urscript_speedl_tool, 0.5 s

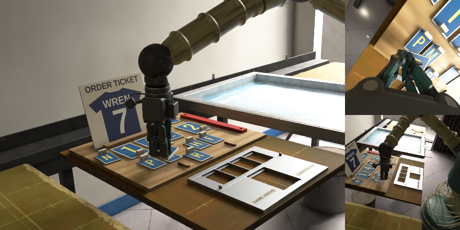R -53 391 971, -2 100 4, 38 -2 93, 9. Base. Camera 471, -2 30 96, 100 5 0

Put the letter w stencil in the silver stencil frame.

speedl(in_tool([-0.091, 0.032, -0.003, -0.11, 0.00, 1.57]), a=5)
rq_move(255)
set_base([0.000, 0.000, 0.000])
